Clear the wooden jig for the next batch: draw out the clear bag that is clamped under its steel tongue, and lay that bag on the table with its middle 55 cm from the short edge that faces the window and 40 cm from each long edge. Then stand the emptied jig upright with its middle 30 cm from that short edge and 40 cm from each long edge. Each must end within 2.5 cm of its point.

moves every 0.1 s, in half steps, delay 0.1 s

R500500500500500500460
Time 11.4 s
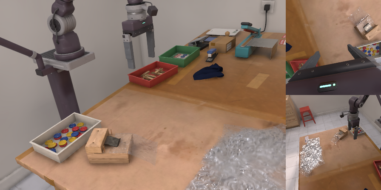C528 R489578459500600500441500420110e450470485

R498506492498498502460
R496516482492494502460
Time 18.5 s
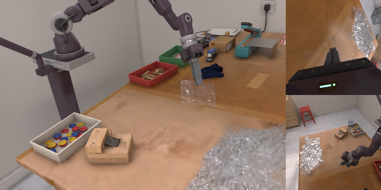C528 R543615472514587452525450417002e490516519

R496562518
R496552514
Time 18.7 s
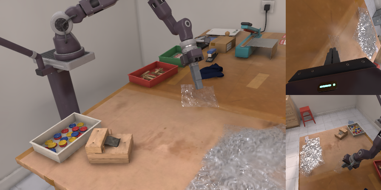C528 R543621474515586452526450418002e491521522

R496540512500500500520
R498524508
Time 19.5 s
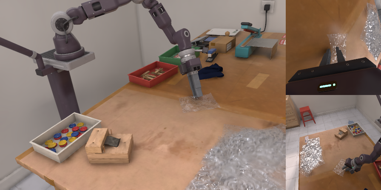C528 R543629476515586452526450418022e491526524

hold
R496480512
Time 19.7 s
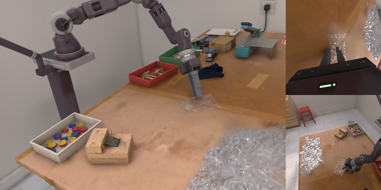C528 R543629476515586452526450418022e491526524

R490458520
R476438520504502500500
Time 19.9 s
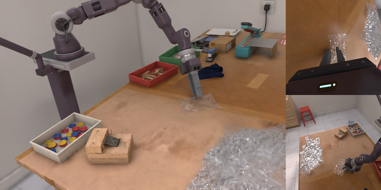C528 R542627477515586452526450418022e490523525

R462432506506504502500
R440442472510508502500
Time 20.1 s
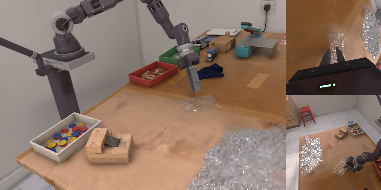C528 R541622479515587453525450417022e489519526

R422460441512512504500
R411474419514514504500
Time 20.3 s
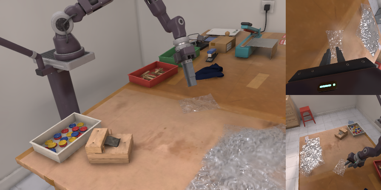C528 R533615476514589456523454414022e485508522

R411478419516512504500
R409482417516512502500
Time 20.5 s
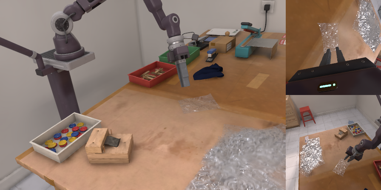C528 R527613470512590459521457412022e485505519

R409486417516514502540
R409492417516514504540
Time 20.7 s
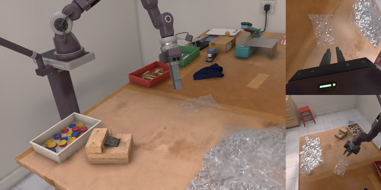C528 R516611460510593465517463408022e482497507

R409496417516514504540
R409500417516512504540
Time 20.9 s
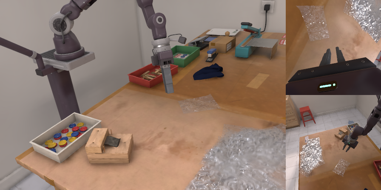C528 R509610454508595468513468406022e481495502

R409500415516512502540
R409502417516512502540
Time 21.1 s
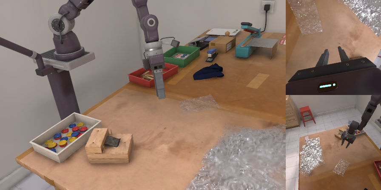C528 R498610444506597475509474404059e476491484

R409502419514514502540
R411502419514514504540
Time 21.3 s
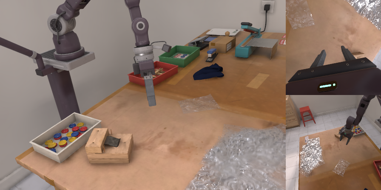C528 R490610436504598480505480402076e470489473

R409502417516514504524
R411502417516512502500
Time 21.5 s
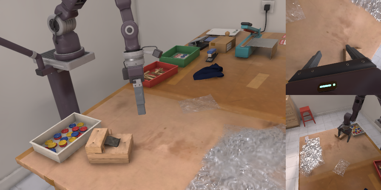C528 R481610428502599485501484401110e461489460

R411502417516512502500
R411502417514512502500
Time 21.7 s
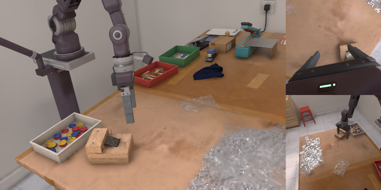C528 R472611420502599490497490401110e450489449

R417502425514512502500e393526417
R434502438512510500500
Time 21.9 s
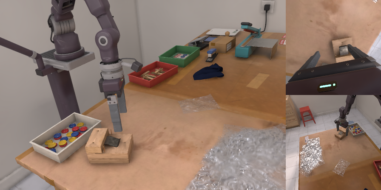C528 R466611414501600494494494400110e445490444

R452502456508508500500
R476502478
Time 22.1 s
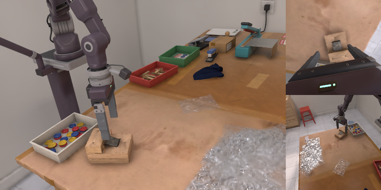C528 R458611406501600499490500400110e433494436

hold
R498500498
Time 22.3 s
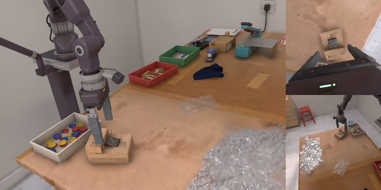C528 R456611405501600500489500401110e432494435

hold
hold
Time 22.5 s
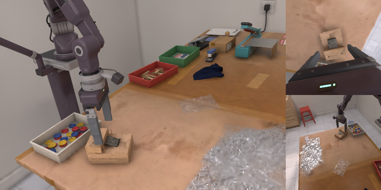C528 R455611404500600500489500401110e432494435

R502520500
R502542500
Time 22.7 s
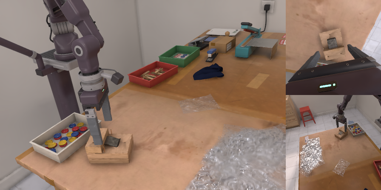C528 R455611404500600500489500401110e432494435

R502562500
R500566500
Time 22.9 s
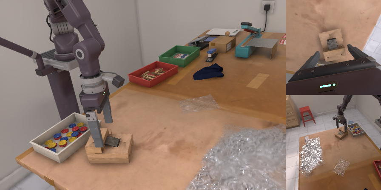C528 R456615404500600500489500401110e433497434

R498560500
R500546500500500500460
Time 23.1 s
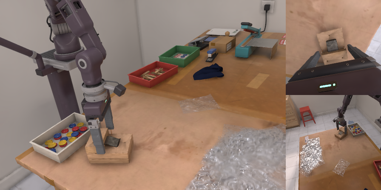C528 R456623404500600500489500401110e437503431

R500528500500500500460
R500514500500500500460
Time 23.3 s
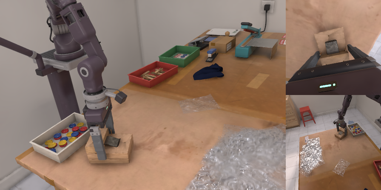C528 R456627404500600500489500401110e438506430

hold
R500502500500500500460
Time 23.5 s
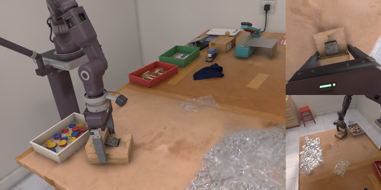C528 R456628404500600500489500401097e438506430

R500500500500500500490
R500500500500500500490
R500500500500500500490
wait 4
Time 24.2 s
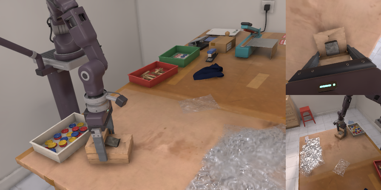C528 R456628404500600500489500401098e438506430

R508482502
R518464506
R544456514
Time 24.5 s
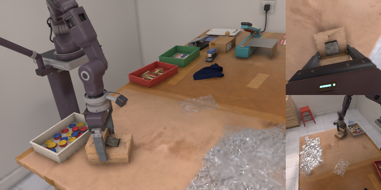C528 R456627404500600500489501401098e438506430

R568462521
R592476527
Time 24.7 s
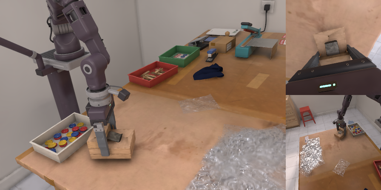C528 R461622406500600500489500401098e441502434

R602490531
R608498535
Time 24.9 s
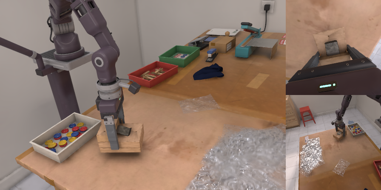C528 R470620409500600500489500401098e447503436

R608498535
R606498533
